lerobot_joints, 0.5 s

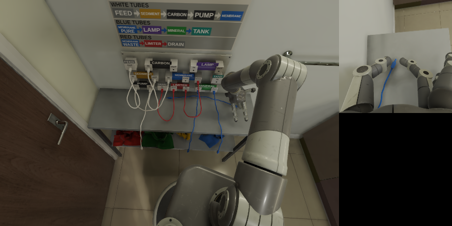R joints 0 69 13 80 118 -48 66, 744 -29 862, 28 -45 -85, -95 -26 -17, 21, tips 0 -23 176, 30 125 157, 0 21 178, -30 125 157. Torso joints 917. Base. Head 22 60. Camera 2 182 1770, 47 19 -86, 37 -93 0
{"j1.pos": 0.2, "j2.pos": 68.9, "j3.pos": 13.2, "j4.pos": 80.4, "j5.pos": 117.6, "j6.pos": -48.1, "j7.pos": 66.3, "grip.pos": 14, "thumb_x.pos": 0.0, "thumb_y.pos": -23.2, "thumb_z.pos": 176.2, "index_x.pos": 30.3, "index_y.pos": 124.6, "index_z.pos": 156.8, "middle_x.pos": 0.0, "middle_y.pos": 21.0, "middle_z.pos": 178.4, "ring_x.pos": -30.3, "ring_y.pos": 124.8, "ring_z.pos": 157.0, "t1.pos": 917.1, "forward.pos": 0.0, "left.pos": 0.0, "turn_left.pos": 0.0, "pan.pos": 21.9, "tilt.pos": 59.8}

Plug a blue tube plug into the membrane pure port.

{"j1.pos": 11.5, "j2.pos": 74.4, "j3.pos": 26.8, "j4.pos": 68.3, "j5.pos": 138.7, "j6.pos": -54.8, "j7.pos": 51.0, "grip.pos": 14, "thumb_x.pos": 0.0, "thumb_y.pos": -23.1, "thumb_z.pos": 176.3, "index_x.pos": 30.3, "index_y.pos": 125.6, "index_z.pos": 156.6, "middle_x.pos": 0.0, "middle_y.pos": 21.4, "middle_z.pos": 178.5, "ring_x.pos": -30.3, "ring_y.pos": 124.0, "ring_z.pos": 156.8, "t1.pos": 917.0, "forward.pos": -0.1, "left.pos": 0.0, "turn_left.pos": 0.0, "pan.pos": 21.9, "tilt.pos": 59.8}
